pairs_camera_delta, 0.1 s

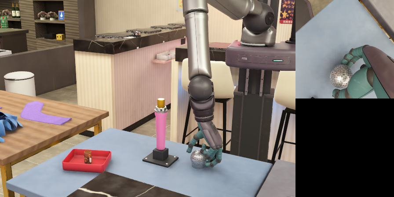R 173 190 1179, -43 80 42, 81 55 -20, 58, tips 15 8 125, 23 80 125, 6 81 125, -10 40 66, -21 39 60. Base. Camera 548, 0 -96 -28

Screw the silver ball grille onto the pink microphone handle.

position x=+0 y=+2 z=+1 rotation rx=-0.1 ry=-0.1 rz=+0.0 grip=-8 thumb thumb_x=+0 thumb_y=+4 thumb_z=+0 index index_x=+0 index_y=-5 index_z=+0 middle middle_x=+0 middle_y=-5 middle_z=+0 ring ring_x=+0 ring_y=+0 ring_z=-1 little little_x=+0 little_y=+0 little_z=+0 | base forward=+0 left=+0 turn_left=+0.0
